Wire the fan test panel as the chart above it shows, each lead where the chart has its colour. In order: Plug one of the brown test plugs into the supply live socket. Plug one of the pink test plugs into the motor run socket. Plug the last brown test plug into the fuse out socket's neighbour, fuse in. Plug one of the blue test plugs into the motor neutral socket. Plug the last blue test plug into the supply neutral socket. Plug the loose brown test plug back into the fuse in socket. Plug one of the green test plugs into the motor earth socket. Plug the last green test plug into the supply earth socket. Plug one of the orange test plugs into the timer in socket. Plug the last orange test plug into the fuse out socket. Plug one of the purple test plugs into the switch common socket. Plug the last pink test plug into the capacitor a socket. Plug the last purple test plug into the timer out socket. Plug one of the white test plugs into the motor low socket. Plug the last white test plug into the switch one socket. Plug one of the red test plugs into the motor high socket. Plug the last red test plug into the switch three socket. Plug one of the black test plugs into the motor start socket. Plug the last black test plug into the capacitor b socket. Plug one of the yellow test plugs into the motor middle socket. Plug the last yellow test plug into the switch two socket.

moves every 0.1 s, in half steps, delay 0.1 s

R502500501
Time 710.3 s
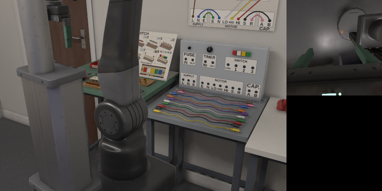C522 R422551503500600500576500435110e486482437

B503500500
B512502500
B523504500
B534505500
B544506500
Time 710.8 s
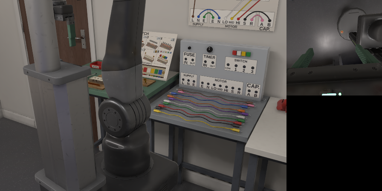C522 R427551511500600500576500435110e491482445

B552508500
B558509500
B562509500
B563509500
B563509500
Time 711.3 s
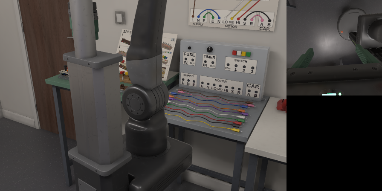C522 R444551539500600500576500435110e508482473

B560509500
B556508500
B549507500
B540506500
R499498496 B530505500
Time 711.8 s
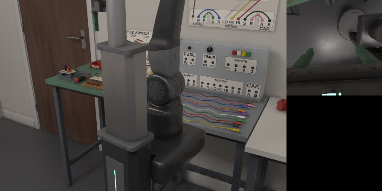C522 R460551564500600500576500435110e524482498

B520503500
hold
hold
hold
hold
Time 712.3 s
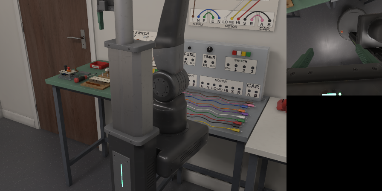C522 R462551567500600500576500435110e526482502

hold
R511498506500500500487
R522496509503500499475
R546494521506502495500
R568492532509502492463
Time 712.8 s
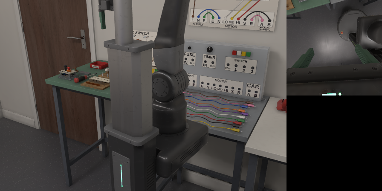C522 R467550570502600502576500435087e528482500

R585490542511502491500
R594488546512502489488
R598488548512502489500
R598488550512502489487
R598488550512502487500
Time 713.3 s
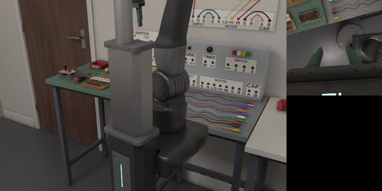C522 R492547583510599512575500433046e529483494

R598488548512502487488
R600486548512502487500
R600486548514502488487
R598488550514502488500
R598488550512502487500
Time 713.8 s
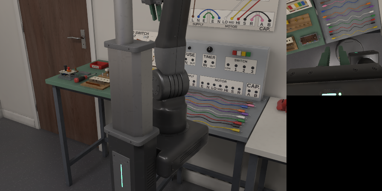C522 R519544596521595523573500432021e524483493

R598488550512502487500
R598488550512504487500
R598488548512504487500
R598486548512502487500
R598488550512502487500
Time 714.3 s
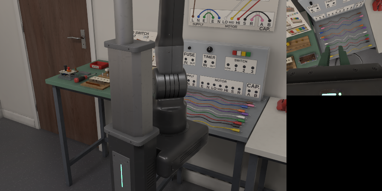C522 R546541610531589532572500430021e519482500

R600488550512502487500
R598488550512502487500
R596486547512502487500
R589488543512502489500
R576490539509502490500
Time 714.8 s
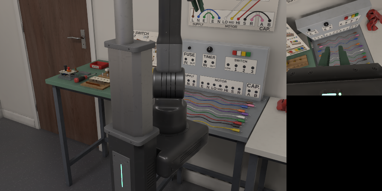C522 R572538623541582540570500429021e519482512

R550492526507502492500
R527496515
R511496504
hold
hold
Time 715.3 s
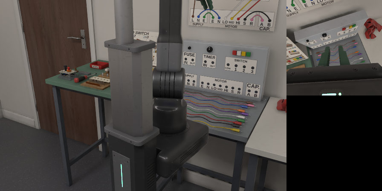C522 R579537627544579542570500428021e521482517

hold
hold
hold
R499498497
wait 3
R501502498
R501508498e501508498
R499514497e501516498
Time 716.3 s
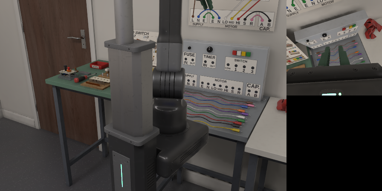C522 R579537627544579542570500428021e520482517

R498522499e501524498
R500530500e500532500
R501538498e500538500
R501544498e501540498
R501550498e500540500
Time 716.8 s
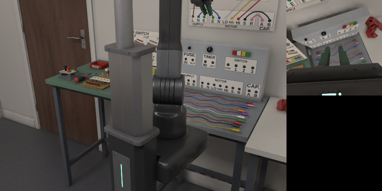C522 R579546627544579542570500428021e520491517

R501544498e500540500
R501540498e500540500
R501538498e501540498
R500540500e500540500
R498538499e501540498
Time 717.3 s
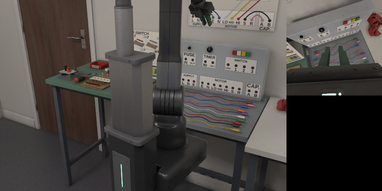C522 R579558627544579543570500428021e521503517

R499538497e499540497
R501540498e501540498
R501540498e500540500
R501538498e501540498
R501538498e501540498
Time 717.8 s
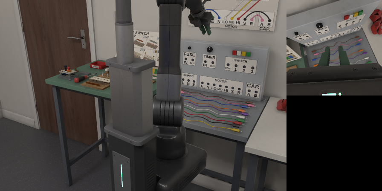C522 R579569627544579542570500428021e521514517

R500538500e500540500
R500538500e500540500
R501540498e501540498
R499538497e499540497
R499540497e501540498
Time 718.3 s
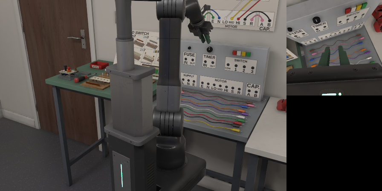C522 R579581627544579542570500428021e520525517

R500538500e500540500
R500538500e500540500
R501540498e501540498
R501540498e501540498
R501538498e501540498
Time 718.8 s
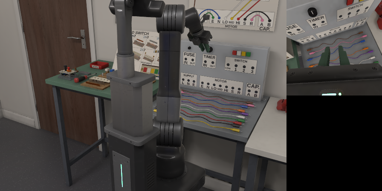C522 R579592627544579543570500428021e521536517

R500538500e501540498
R500540500e501540498
R501538498e501540498
R501538498e499540497
R499540497e501540498
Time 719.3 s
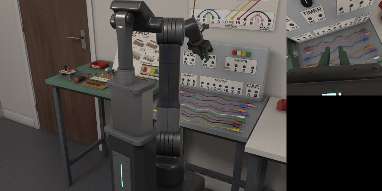C522 R579603627544579543570500428021e521548517

R498538499e501540498
R500530500e499540497
R501520498e499534497
R501512498e499520497
hold
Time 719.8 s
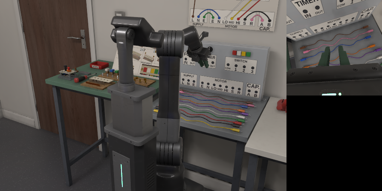C522 R579611627544579543570500428021e520557517

hold
hold
hold
hold
R507504498503504499503
R518510497503508499500
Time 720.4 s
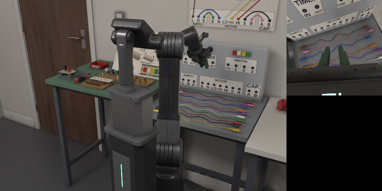C522 R580612627545579543569500427021e520557517

R537522497501516498500
R558536495503526499500
R574546492503534497500
R583554490503538497500
R585556491504538495500
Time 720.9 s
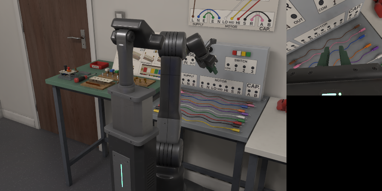C522 R596622625556577531548501412024e525558527

R585554491504538495500
R585554491504538495500
R585556491504538495500
R583556490502538494500
R583554490502538494500
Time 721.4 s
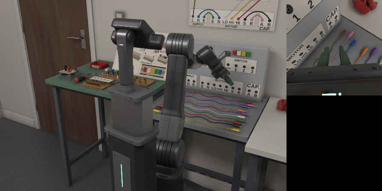C522 R620638624566574510513502401024e535564545

R581554490502538494500
R577554489502536494500
R562550490499534496500
R545542491499530496500
R525528495501520496500
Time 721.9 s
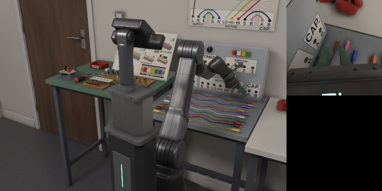C522 R639653622569571488480503402024e548576561

R510514495501510498500
R503504497
R500502500500502500500
R498500499
hold
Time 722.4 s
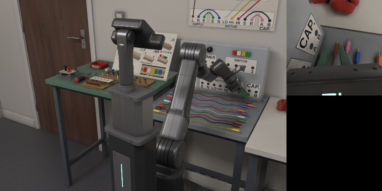C522 R640655621569571484474503403024e550578564

hold
hold
R503504497500504500500
R508512494500510500500
R513524492500516500500
R516530490501516498500
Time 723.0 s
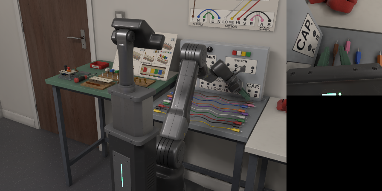C522 R642658620568571479468503405024e552580566

R511524493500510500500
R504512495500504500500
R501504496
hold
hold
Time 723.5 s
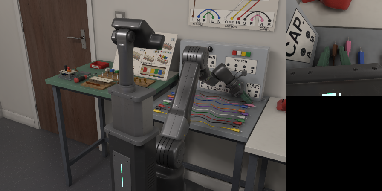C522 R644662619567570476463503407024e554582568

R498498499500500500475
hold
hold
hold
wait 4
R499492497500498500500
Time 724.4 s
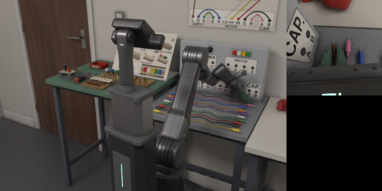C522 R644662620567570476463503407012e554582568

R496484499500494500500
R491468503500484500500
R479456508500476500500
R458452520500472500500
R439454535499470502500
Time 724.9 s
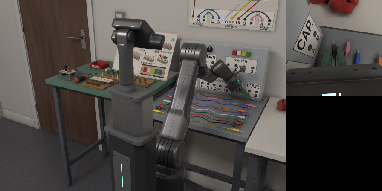C522 R639653622570570487479503402012e548576562

R424460547499468502500
R414468553499468502500
R412474554500468500500
R411482556500466500500
R409490555499468502500
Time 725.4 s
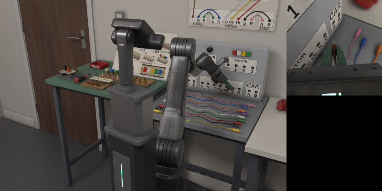C522 R615645637570571509511502401012e536570556

R409496557499468502500
R409498557499466502500
R407498555500466500500
R407498555500468500500
R407500557499468502500
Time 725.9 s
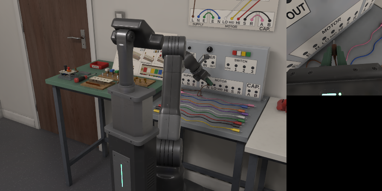C522 R589645653564571529541501409012e527568555

R407500557499468502500
R407500555500466500500
R409498555500466500500
R411500556499468502500
R422504553499468502500
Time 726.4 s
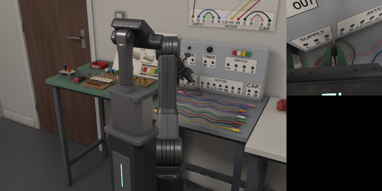C522 R564645669552572546567500426012e520569558

R438510550500468500500
R466516542502470501500
R490520532502474501500
R502514520500482500500
R506508508500490500500
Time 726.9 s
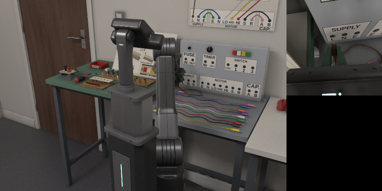C522 R555650680538572558583500445012e519571563

R504502501
hold
hold
hold
hold
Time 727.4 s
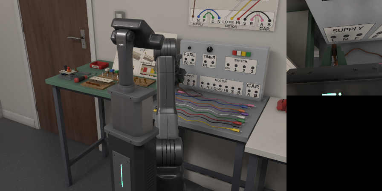C522 R555650680537572559584500446012e519572563

R501496496
hold
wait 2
R502496501499498502500
R503496503499496502500
R505498506
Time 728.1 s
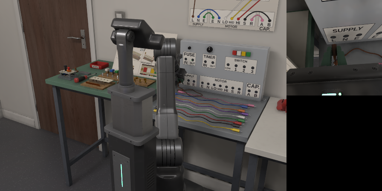C522 R556650680536572559585500447012e520572563

R506498508
R508496509
R510496509
R511498512
R512498516
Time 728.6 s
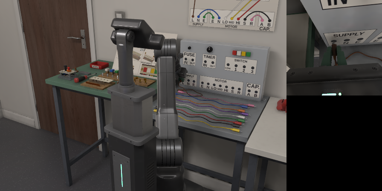C522 R557650683536573559585501448012e521573566

R512498516
R514498517
R510498514
hold
hold
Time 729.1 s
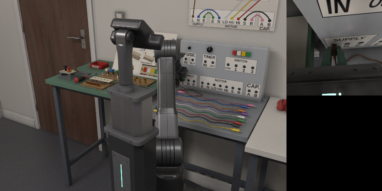C522 R558650685535574558585500448012e521574567

R505498506
R502498501503500497510
R502498501503500499509
hold
hold
R501498498
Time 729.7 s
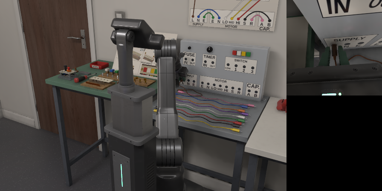C522 R559650685536573558585500447021e521574567

R498492493501496498500
R495484490501492498500
R491470482502484501500
R487462475502474501500
R483468461500466500500
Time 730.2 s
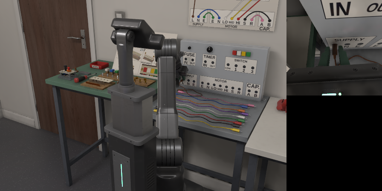C522 R557646683530572562590500456021e521570561

R480480452500464500500
R479494445500464500500
R479506439500462500500
R480510437500462500500
R480510437500462500500
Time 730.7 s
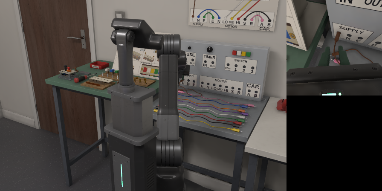C522 R552644669507572569599500489021e523563545

R478512436500462500500
R478512436500462500500
R478510436500462500500
R479512439499460502500
R484512445499460502500
